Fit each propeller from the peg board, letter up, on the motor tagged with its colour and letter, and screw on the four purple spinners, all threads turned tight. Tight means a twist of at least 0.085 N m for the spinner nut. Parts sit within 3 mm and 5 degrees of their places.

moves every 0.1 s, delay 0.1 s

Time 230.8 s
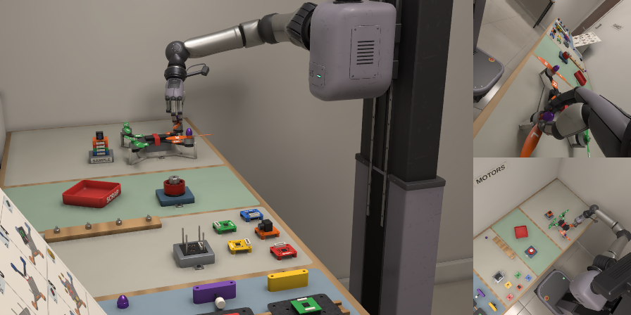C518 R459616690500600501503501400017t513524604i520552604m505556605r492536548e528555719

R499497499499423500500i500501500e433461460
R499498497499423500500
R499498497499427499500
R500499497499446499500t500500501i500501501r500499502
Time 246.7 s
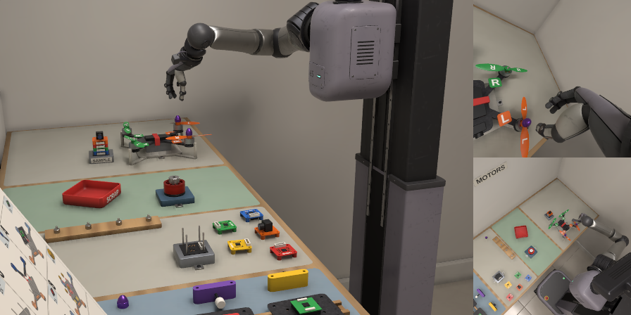C518 R458599690500600500433500574029t513519604i520560606m505560605r492533555e534565718

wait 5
B502502500
B509509500
R499500498 B518519500
B527529501
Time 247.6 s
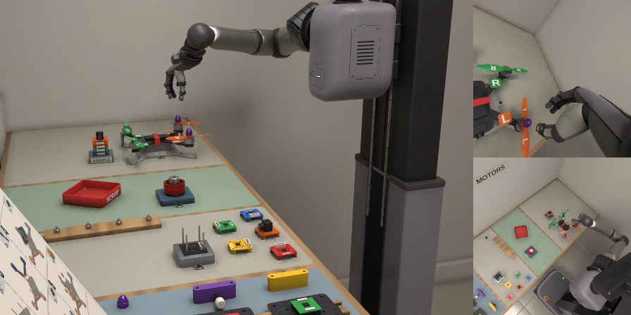C518 R458599689500600499433500574029t513519604i520560606m505560605r492533555e533565716

B535537501
B540542501
B543545501
B543546501
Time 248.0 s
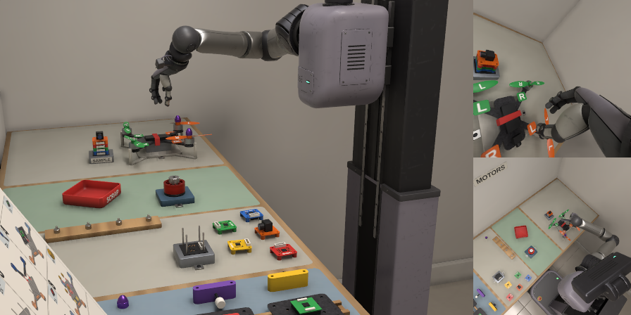C518 R448599669500600500433500574029t513519604i520560606m505560605r492533555e524565698

B541544501
B537539501
R501499500 B531533501
B523525501
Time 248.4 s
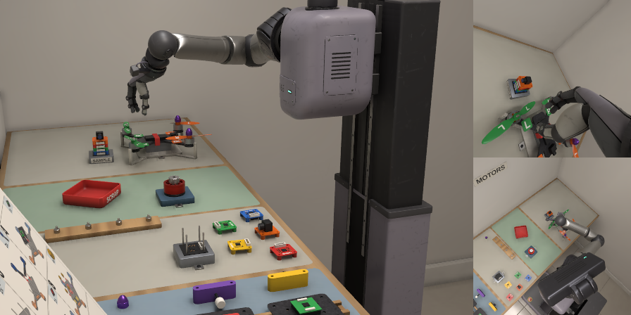C518 R436599646500600500433500574029t513519604i520560606m505560605r492533555e512565675

B514515500
hold
hold
hold
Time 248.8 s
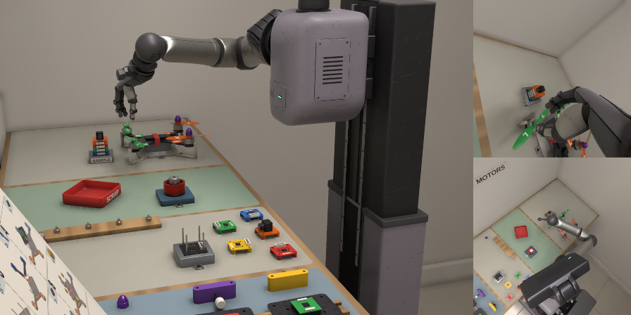C518 R432599636500600500433500574029t513519604i520560606m505560605r492533555e508565666

hold
hold
hold
hold
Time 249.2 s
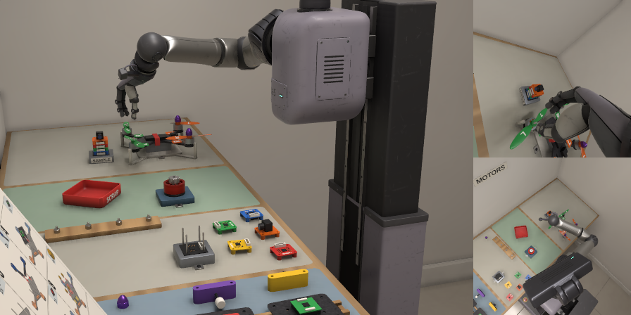C518 R432599637500600500433500574029t513519604i520560606m505560605r492533555e508565666

hold
R497499485500497500500
R493499469500494500500
R488499449500487500500
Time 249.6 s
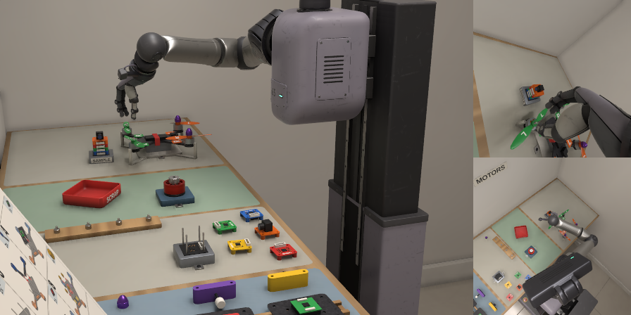C518 R432599637500600500432500574029t513519604i520560606m505560605r492533555e508565666

R484499435500482500500
R483499427500477500500
R483500424500474500500
R484501422500470499500
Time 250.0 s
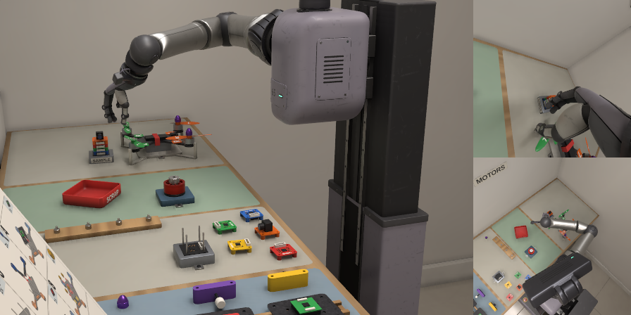C518 R427598619499600500421499561029t513519604i520560606m505560605r492533555e493545664

R484501421499467499500e455453455
R484501421499465499500e460468455
R484501422499463500500
R484500423499462500500
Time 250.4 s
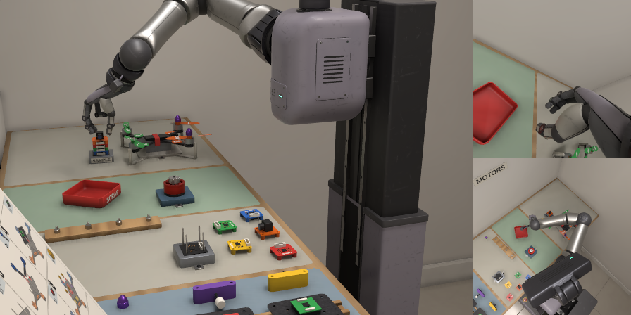C518 R422599596500600501405500532029t513519604i520560606m505560605r492533555e478526650

R484500424499461500500
R484499424499460500500
R484499425499460500500
R484498425499460500500e477499455
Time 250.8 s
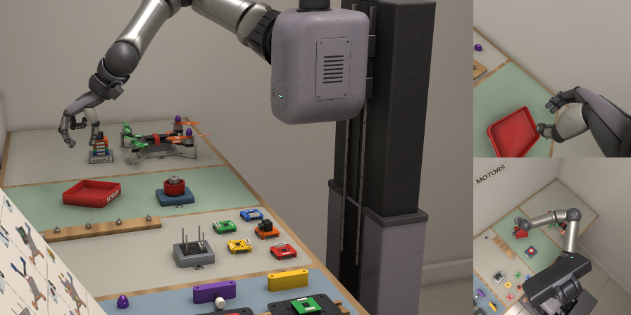C518 R416599573501600501400501492029t513519604i520560606m505560605r492533555e468521636

R483499425499461500500e478503453
R483499424499462501500e479508451
R483499423499463501500e480514449
R483500422499464501500e481523449
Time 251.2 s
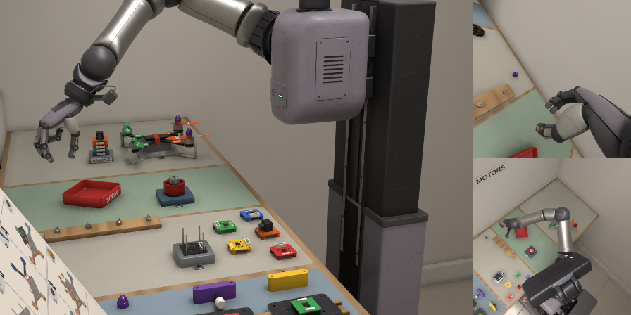C518 R410599547501600501415502448029t513519604i520560606m505560605r492533555e459522617

R482504423498466501500e481536448
R484519429498468501500
R486537438498471501500
R490552455499476501500
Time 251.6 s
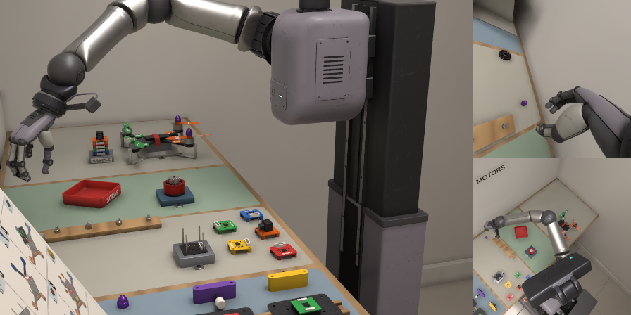C518 R405601526501600501436501423029t513519604i520560606m505560605r492533555e455530604

R494557471499481500500
R497548485499487500500
R499535494
R500520498
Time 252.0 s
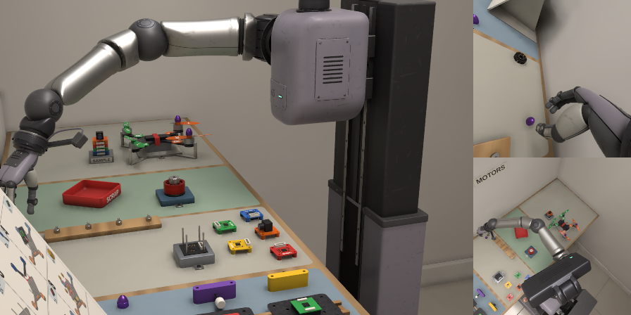C518 R402617514501600501455501411029t513519604i520560606m505560605r492533555e453548592

R501510499
hold
hold
hold
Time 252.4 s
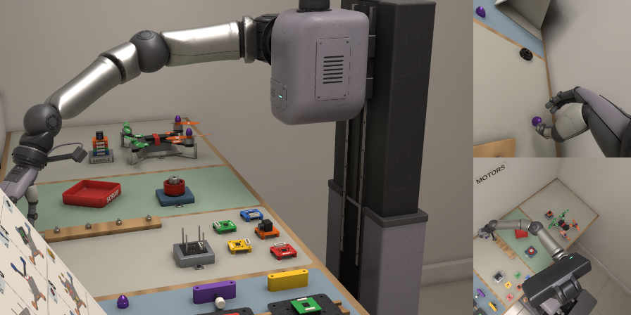C518 R402622514501600500458500409029t513519604i520560606m505560605r492533555e453553590

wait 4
R502499501
hold
hold
hold
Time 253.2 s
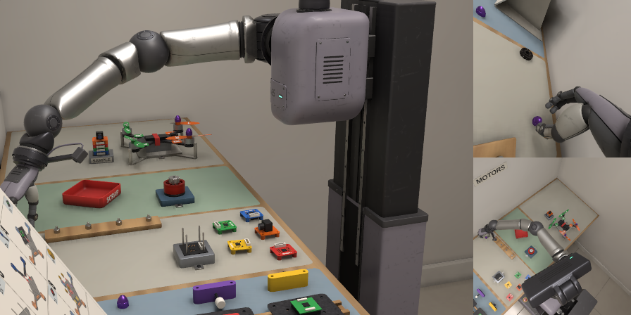C518 R402622514500600500458500409029t513519604i520560606m505560605r492533555e453553590

hold
R498498500
R496497500
R496497500500500501500
hold
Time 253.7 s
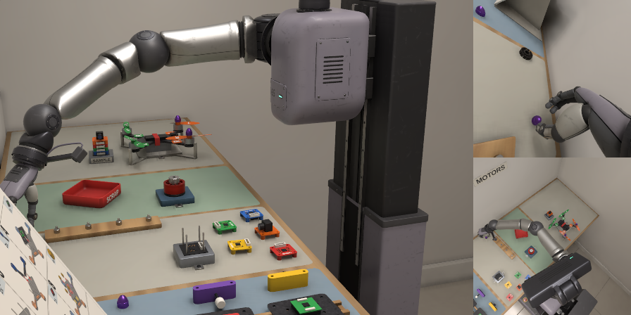C518 R402622514501600500458500409029t513519604i520560606m505560605r492533555e453553590

hold
R500499499
hold
hold
hold
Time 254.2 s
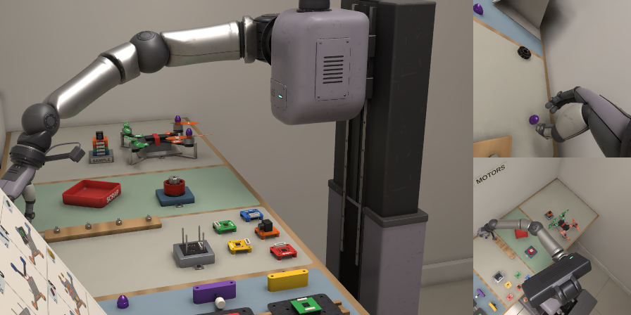C518 R401622514500600500458500409029t513519604i520560606m505560605r492533555e454553590

R501505500
R501512499
R501519499
R501521499
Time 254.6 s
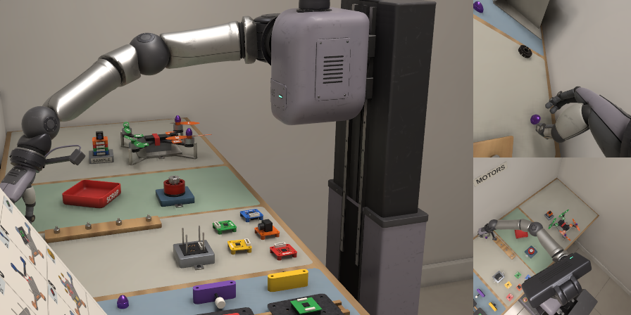C518 R401624514500600500458500409029t513519604i520560606m505560605r492533555e454554589

R501519500
R501516500500500500500
hold
R501505499
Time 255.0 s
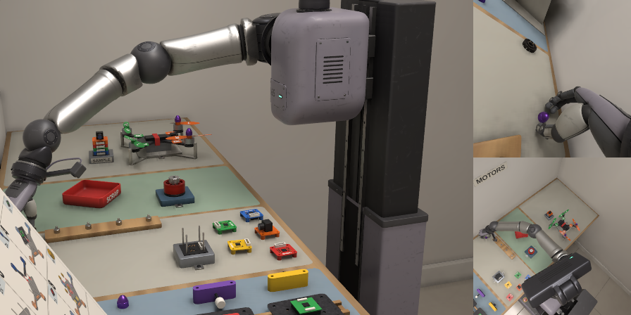C518 R401630514500600500458500409029t513519604i520560606m505560605r492533555e455558587

hold
hold
hold
Rt500504500i500495500m500496500
Rt500505500i500494500m500490500
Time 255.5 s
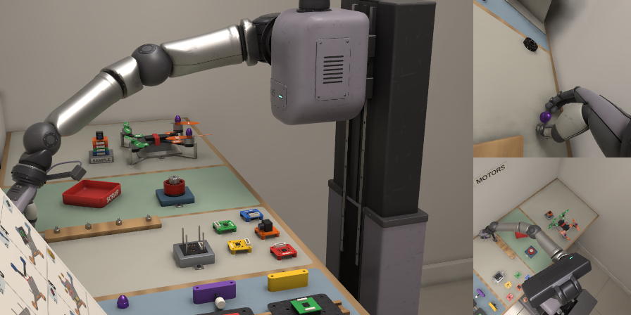C518 R401631514500600500458500409029t513519604i520560606m505560605r492533555e455559587

Ri500494500m500495500
Rt500504500i500494500m500495500
Rt500503500
Rt500503500
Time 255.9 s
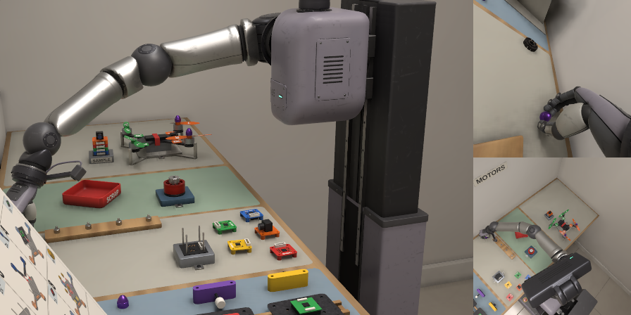C518 R401631514500600500458500409016t513524604i520553606m505553605r492533555e455559587

Rt499500500i500498499
R501497500500499500500t501513496i499492497m500494497r500501499
R501487501500498500500t503525489i498486494m499488494r500500497
R501473502500497500500t504528487i497485494m499487493e496487511
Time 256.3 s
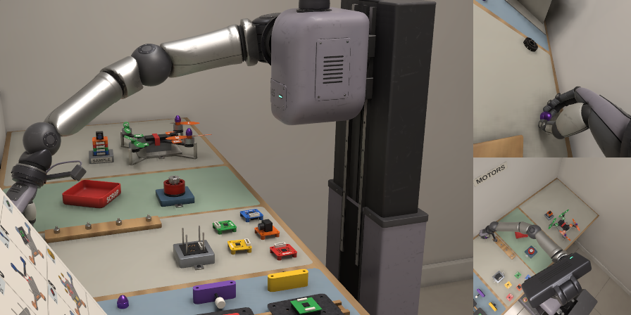C518 R401631514500600500458500409011t513526604i520550605m505550604r492534555e455559587

R503454508500493500500t503525489i497486495m499488495r500500498e494478523
R506441516500489500500r500500498
R509436530500484500500t502521491m500489495r500500498
R512440544500480500500t502517494i497488496m500491496r500500498
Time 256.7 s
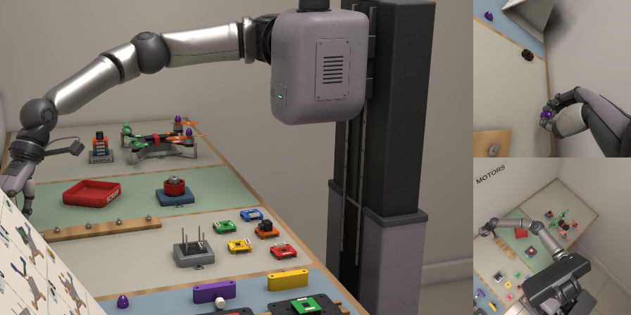C518 R401617517500600500465500406009t513529603i521550606m504550605r492534552e453554592

R516457558500477500500t501512496i498491497m500494497r500500498
R519473568500475500500t501508498i498493497m500496498r500500498
R520487574500473500500t500505499i498494498m500497499r500500498
R521495576500471499500t500504499i499496498m500499499r500501498
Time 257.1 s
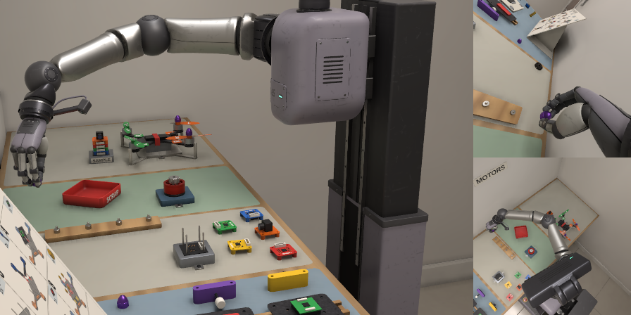C518 R406604535499600500489500401010t513527604i520550605m505549605r492534549e453546610

R521498576500469499500i499497499m500499500e517509550
R521500575500469499500t501507498i499496499r500501500e518510545
R521500575500468500500t501510497i499494498m500496498r499501500
R520500575500468500500t502513496i498492497m500494497
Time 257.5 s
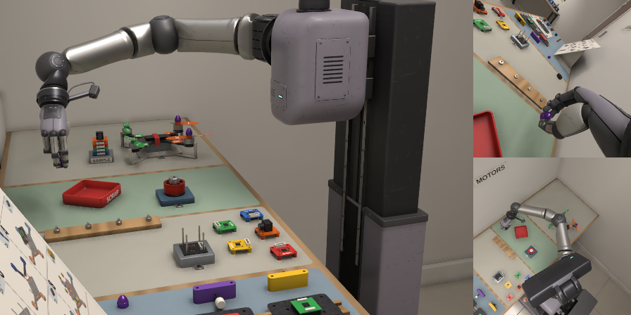C518 R412603558500600500521500402011t513526604i520550605m505550605r492535548e458548627

R520500576500467500500r500501499
R521500575500468499500t502515495i498491497m500494498
R520500575501468499500t501517495i499490497m500493498
R521500575501468499500t501517494e517500524
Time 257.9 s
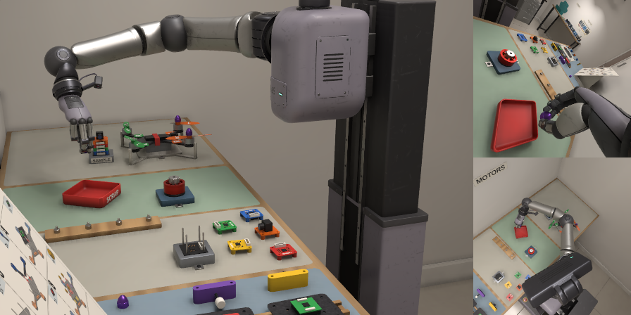C518 R418603582499600500553500415010t513527604i520550605m505549605r492536547e464548638

R520500576501469499500t501515495e518501523
R521500577500470499500t501511496i498492497m500495497e521502524
R520500578500472499500t501507498i498494498m500497498
R521500579500473499500t501505499i498495498m500498499
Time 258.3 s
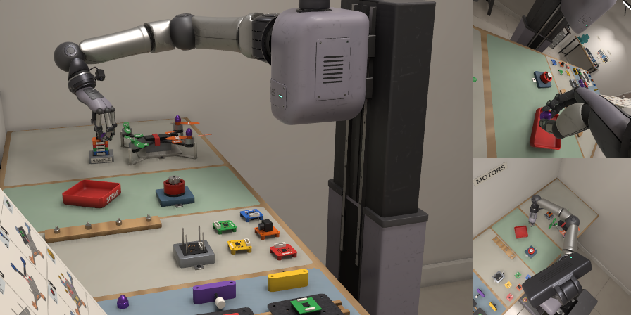C518 R424603606499600500578500437010t512527604i521549606m505549605r492536547e470548646

R521501580501475499500t501505499i498496499m500499500r500500501
R521502578501478500500
R519510571501482500500t501505499
R517519560501486500500i499496499r500499501
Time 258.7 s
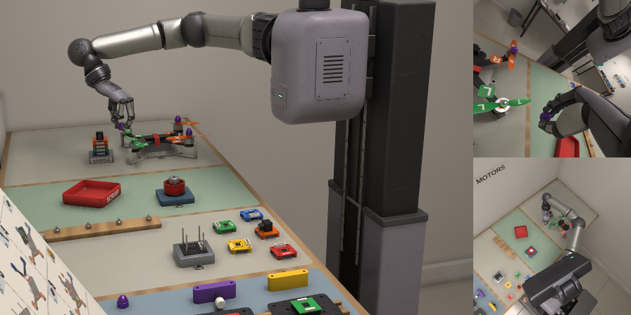C518 R430604630499600499591500459012t512526604i520550606m505550605r492536548e477548653

R512522540501490499500t501504499i500497499r500499502
R507520521t501503499m501499499r500499502
R503514508i500498499r500500502
Rr500500502
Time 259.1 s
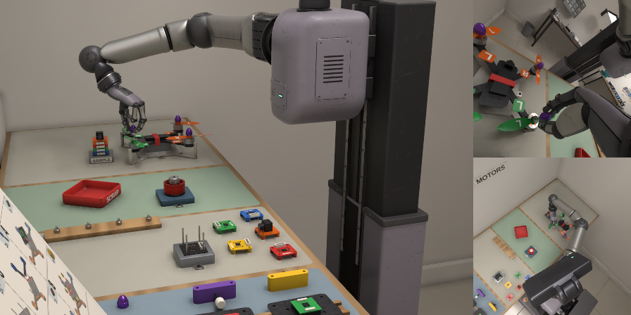C518 R434610643500600500595500469012t513525604i520549606m505550605r492535550e481549656

Rt501507498i499496498m500498499
Rt501512497i499494498m499496499r500500499
Rt501515496i498492498m499494498r500500498
Rt502516494i498491497m499493497
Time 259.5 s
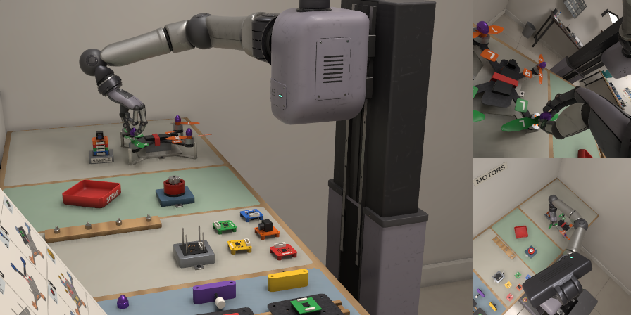C518 R434612643500600500595500469011t513526604i520549605m505550605r492535550e481549656

Rt501514495i498491497r500501498
Rt501511497i499493497m500495498
Rt501509498m501496499r500501498
Rt501508498i499494498m501497499
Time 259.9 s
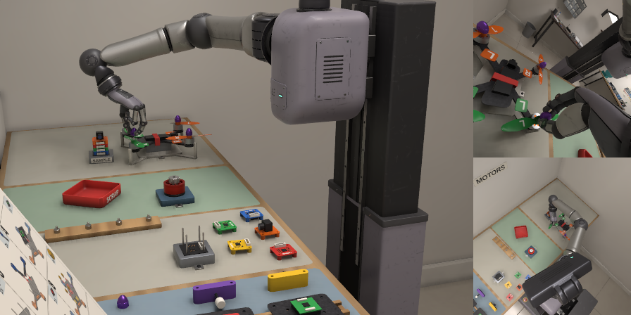C518 R434612643500600500595500469010t513526604i520549605m505549605r492536548e481549656

Rt501508498i499495499
Rt501506498i499496499m500498499
Rt500504499i499497499m500499499r500499501
Rt500503499r500499502
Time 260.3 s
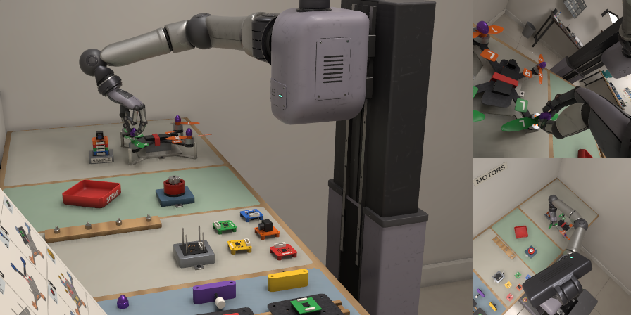C518 R434612643500600500595500469011t513526604i520549606m506550605r492536547e481549656

Rt500504499r500499503e498496500
Rt501508498i499496498m499498499e497493499
Rt501511497i499495498m499497499r500501500
Rt501513496i499494498m500496498r500501498
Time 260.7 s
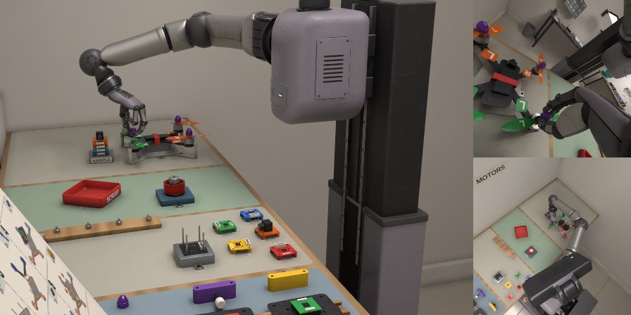C518 R434612643500600500595500469012t513525604i520549605m505550605r492535550e480548656

Rt501514496i498492498m500494498
Rr500500498
Ri498492497
Rt501511497i499493497m500495498
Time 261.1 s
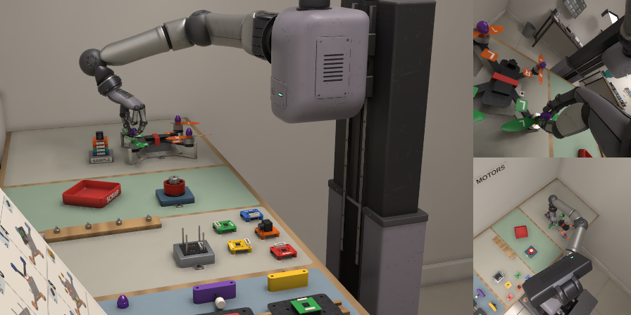C518 R434612643500600500595500469010t513527604i520549606m505550605r492536547e480547656

Rt501508498i499494498m500497499
Rt501506498i499496499m500498499
Rt500506498
Rt500505499i499496499m500499500r500500501
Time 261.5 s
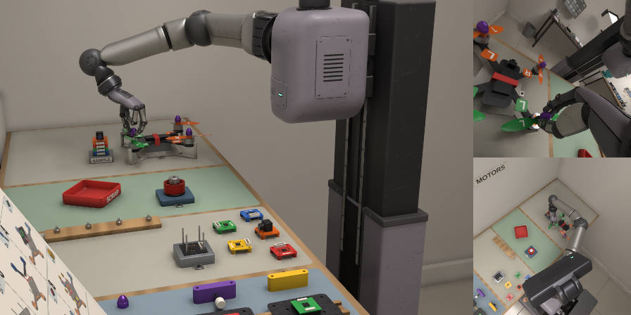C518 R434612643500600500595500469011t513526604i520550606m505550605r492536547e480547656

Rr500500502
Rt501508498i499495498m500497499
Rt501507498i500496498
R500501499t501505499i500497499m500498499
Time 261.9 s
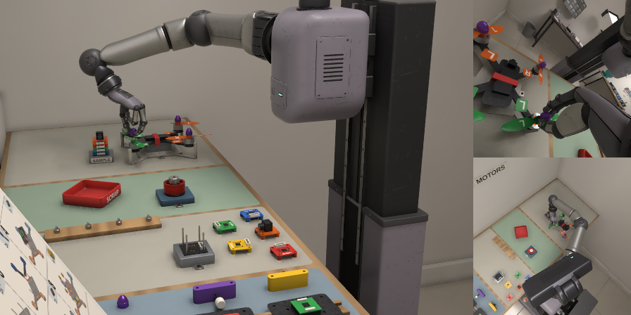C518 R434612643500600500595500469011t513526604i520549606m505550605r492536549e480547656

R500503499t500504499m500499499r500499501
R500504499t500506499i499496499m500498499
R500504499
R500504499t501506498
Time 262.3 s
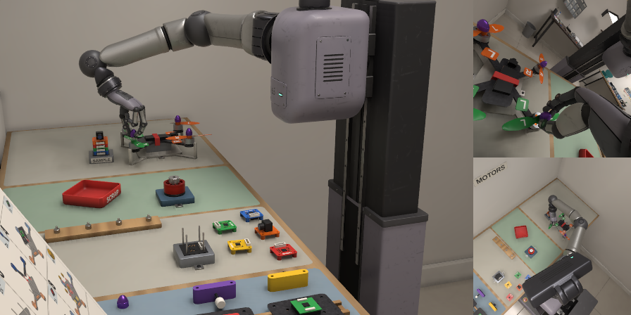C518 R434613643500600500595500469012t513526605i520550606m506550605r492535550e480548655

R500503499500502500500t501505498r500500499
R500502499500510500500t501504499i499497499m500499499r499500500
R501502499500521501500t501506499i499496499m500498499
R501501500500540501500t501510497i499494498m499496498
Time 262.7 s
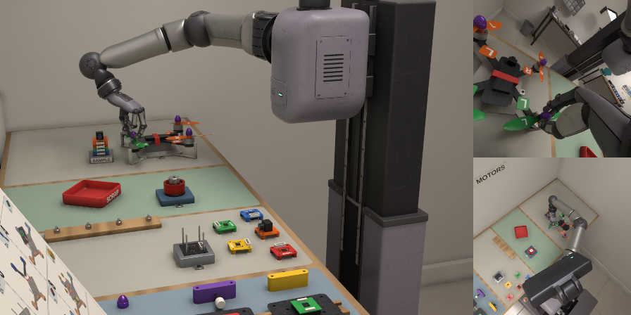C518 R433614643500600500594500465012t513526604i520550606m506551605r491535549e479548655

R501500500500557500500t501512497i499493498m499494498r500501499
R501500500500569500500t501511497i499494498m500495498r501501498
R501500499499574500500t502510497
R501500499499576500500t502509497m500496498
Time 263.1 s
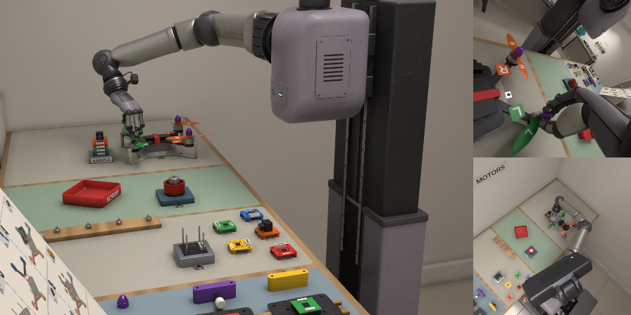C518 R434614643500600501558501418011t512526604i520549605m505550605r491536548e486548659

R501500500499577500500t502507498i499496499m500497499r500500499
R501500500499578500500e564500522
R501500500499577500500t503509498m500496499
R501500500499573500500i498495498
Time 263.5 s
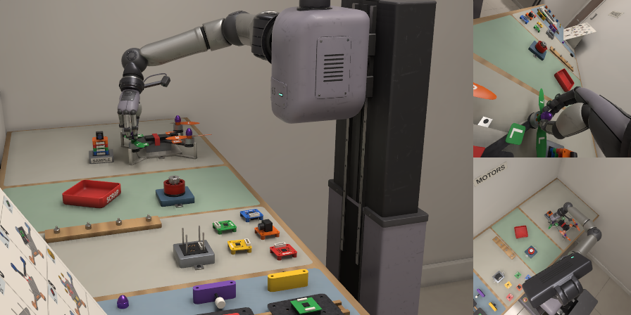C518 R434614643500600501479501402011t512526604i520549606m506551605r492536547e503549667

R501500500500568501500
R501500499500562501500t503507498
R501499499500555502500t502506498i499494498
R501500498499549502500
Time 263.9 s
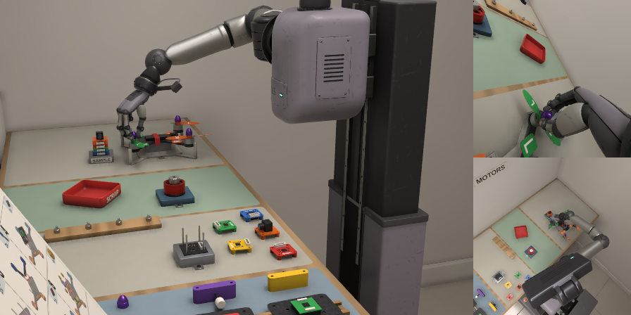C518 R434614643501600501418502442011t513527604i520551606m506551605r492536547e518546670

R502500498499547501500i499493498e511499501
R502500498500549501500t501509497i499492497m499494497
R501500498500554501500t502511497i498491497m499492497
R500500498501561501500t502512497i498490497
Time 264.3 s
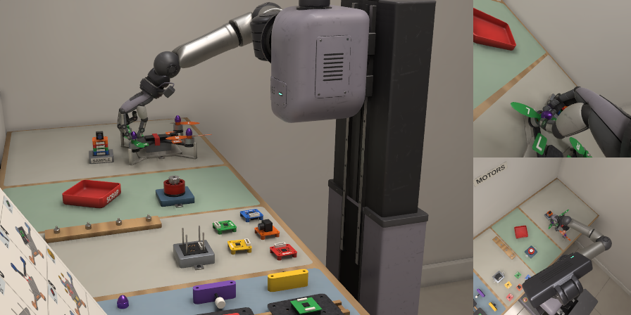C518 R434614643502600499400502491011t513528604i520550606m505552605r492536547e523544670

R500499499501568501500t503513496i498489496m500490496e474524497
R500499499502573501500
R500499499502576501500t502510497i498491497m500492497
R500499499503577501500t502508497i498492497m500493497
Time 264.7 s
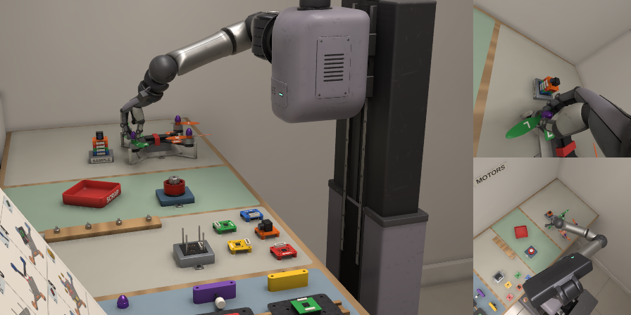C518 R434615643501600498419502559010t513528604i521550606m505551605r492536547e517550670

R500499499503577500500t502507498i498493498m500494498
R500499499503565500500t502507498m500495498
R501498499503543500500t502509498m499494498
hold
